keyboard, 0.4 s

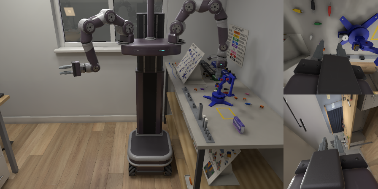R -536 475 1406, -94 0 -35, 3 100 -8, 26. L 560 575 1562, -5 100 7, -23 6 -97, 44. Base. Camera 725, 0 42 91, 100 1 0

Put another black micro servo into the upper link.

L> d8 f1 w32 i1 q24 l1
